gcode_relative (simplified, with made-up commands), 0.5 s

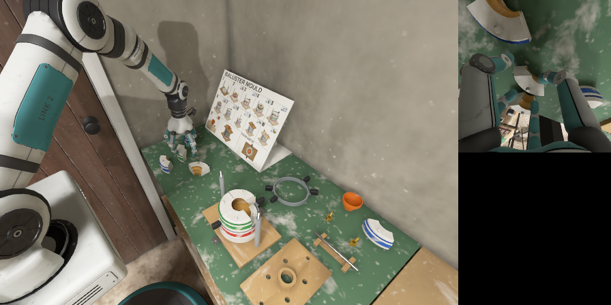R 550 310 59, -10 3 -99, -57 -82 3, 108, tips 0 -66 147, 22 -7 147, 45 62 147, -25 34 147, -41 -13 147. Base. Camera 207 -376 645, 50 56 -66, 71 -70 -6

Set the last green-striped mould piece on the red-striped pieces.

G91 G1 X-11.4 Y3.4 Z-30.0 A0.0 B0.0 C0.0 S107.6
